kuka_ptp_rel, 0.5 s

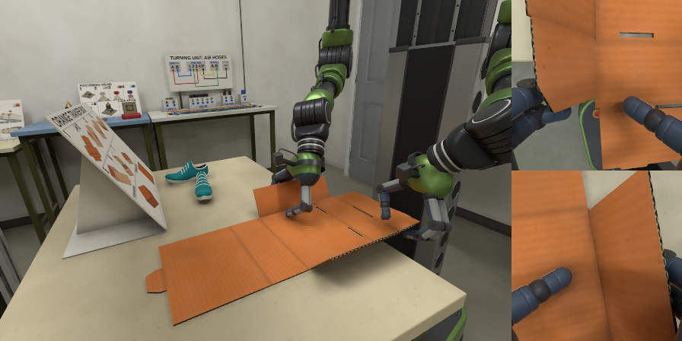R joints -29 -3 78 11 -38 117, 482 -50 791, 39 -28 -88, -28 -94 17, 43, tips 0 -30 129, 12 30 131, -12 30 130. L joints 13 -16 90 49 -87 45, 374 166 797, 30 -19 -93, -29 -95 11, 45, tips 0 32 130, 12 -31 130, -12 -30 130. Torso joints 758. Base. Camera 843 360 1086, -55 -77 -34, -80 59 -5

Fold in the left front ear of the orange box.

R: GRIP(52.0)
R: SET_thumb({thumb_x 0.0, thumb_y -1.2, thumb_z 1.0})
L: PTP_REL {A1 -10.79, A2 0.14, A3 2.64, A4 5.04, A5 14.48, A6 23.13}
L: GRIP(44.3)
